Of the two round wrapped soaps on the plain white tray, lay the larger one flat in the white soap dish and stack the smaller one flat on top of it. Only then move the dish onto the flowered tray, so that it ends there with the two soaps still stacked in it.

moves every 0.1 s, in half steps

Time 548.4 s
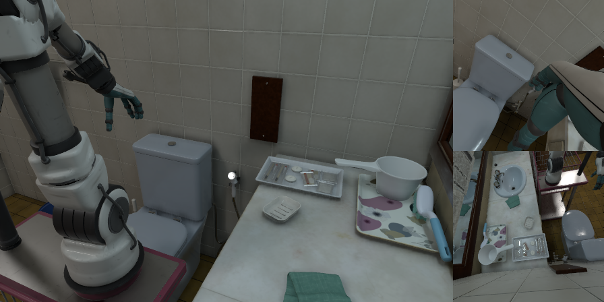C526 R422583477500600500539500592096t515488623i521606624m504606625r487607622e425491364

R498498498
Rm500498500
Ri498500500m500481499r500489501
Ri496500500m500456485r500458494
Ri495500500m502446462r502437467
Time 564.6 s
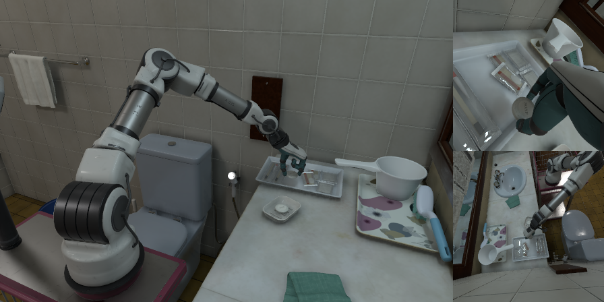C526 R565638488499600500600501499024t515520624i515573625m506544563r490542556e455542469

R467496423498550500500e431558545
R467496421498550500500
R467496421498550500500
R467498423498550500500
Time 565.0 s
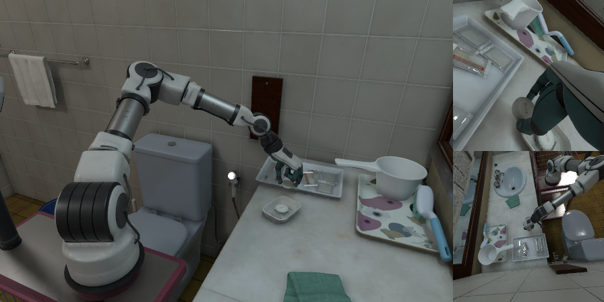C526 R558638471500600501593500462024t515520624i515573625m506544563r490542556e442552477

R469498423498548500500
R469498423498548500500
R473496434498542500500e485546518
R478498450498532500500e494538513
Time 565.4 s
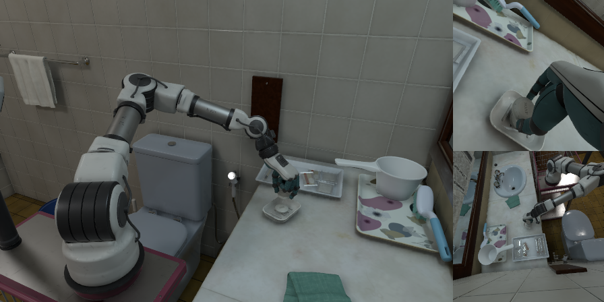C526 R552638457501600500577500436024t515520624i515573625m506544563r490542556e437561481

R487498471498518502500e499522508
R492498486500508502500
hold
hold
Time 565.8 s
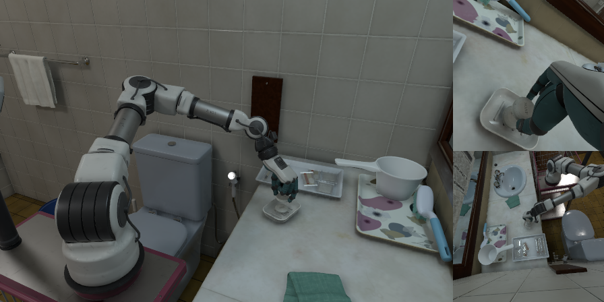C526 R551638453500600500571500430024t515520624i515573625m506544563r490542556e436563482

R498496500498500500500
hold
hold
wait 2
R498498502
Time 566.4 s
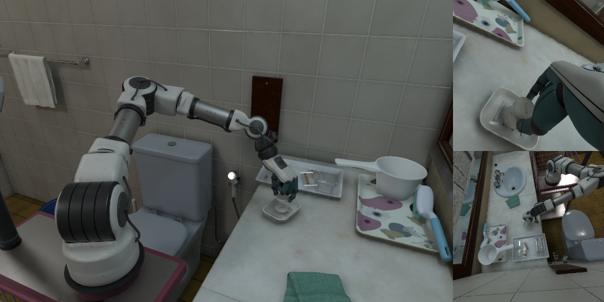C526 R551638453500600499571500430024t515520624i515573625m506544563r490542556e436564482

hold
hold
hold
R499518496
R499538494
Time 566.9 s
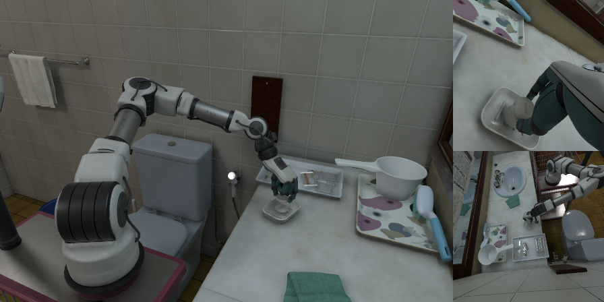C526 R551640454500600499571500430024t515520624i515573625m506544563r490542556e437565482

R499538494
R498528498t501511498i501488498m500501500r500501499
Rt500504499i500496499m500501500r500501500
R498500500t500499500i500501500m500499500r500499500
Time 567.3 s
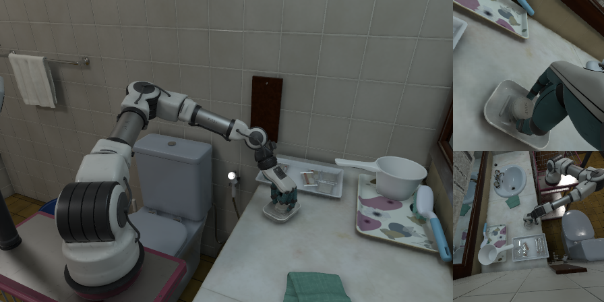C526 R551647453500600499571500430025t515519624i515573626m506545563r490543556e438568483

Rt500497500i500503500m500499500r500499501
Rt500495500i500505500
Ri500505500m500499505r500499504
Rt500498500i500503500m500499507r500499505
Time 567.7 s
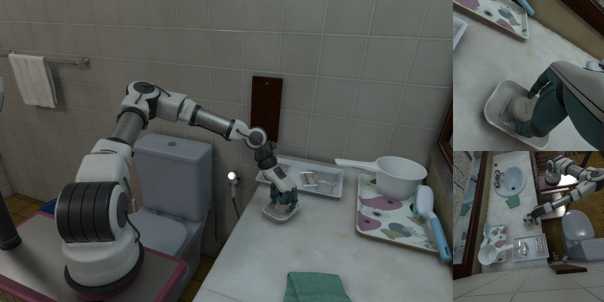C526 R551647453500600499571500430030t515516624i515578625m506544563r490542557e438568483

Rm500499507r500498506
R498494498i500499500m500501506r500499505
R498486498m500501504r500500504
R498474498t500494500i500506500
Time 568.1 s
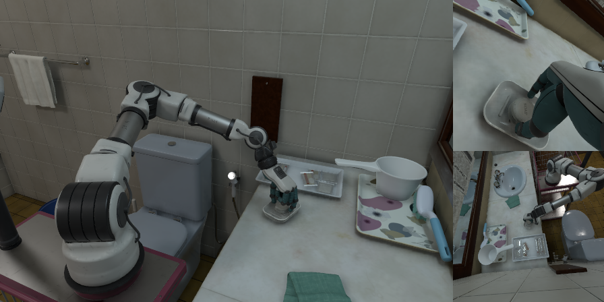C526 R551646453500600499571500430032t514514624i515579626m506543573r490540565e438567483

R498464500t500482500i500518500
R498460500t501477499i501523499
R498474500t501481498i501517498e496494499
R498488500i501509498e498502502
